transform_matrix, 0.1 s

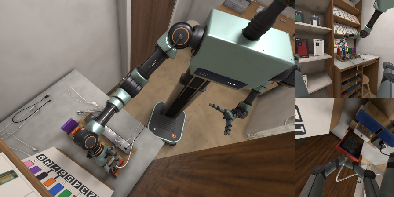R 614 -324 1059, 24 57 -79, -89 -21 -41, 46, tips 0 -9 145, 12 103 129, -12 6 144. L 166 170 1046, 56 -80 20, -81 -58 -5, 126, tips 0 96 132, 12 -103 128, -12 -103 128. Base. Camera 589 -260 1848, -44 -3 -90, -31 94 12
right matrix: 0.397 -0.886 0.237 0.614 -0.799 -0.207 0.565 -0.324 -0.452 -0.414 -0.790 1.059; gripper: 0.046; thumb: 0.000 -0.009 0.145; index: 0.012 0.103 0.129; middle: -0.012 0.006 0.144
left matrix: -0.153 -0.814 0.560 0.166 0.137 -0.579 -0.804 0.170 0.979 -0.046 0.200 1.046; gripper: 0.126; thumb: 0.000 0.096 0.132; index: 0.012 -0.103 0.128; middle: -0.012 -0.103 0.128
base: 0.000 0.000 0.000

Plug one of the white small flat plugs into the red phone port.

right matrix: 0.396 -0.887 0.237 0.614 -0.792 -0.199 0.577 -0.325 -0.465 -0.416 -0.781 1.055; gripper: 0.031; thumb: 0.000 0.000 0.141; middle: -0.012 -0.007 0.137
left matrix: -0.155 -0.814 0.560 0.166 0.137 -0.579 -0.804 0.169 0.978 -0.048 0.201 1.046
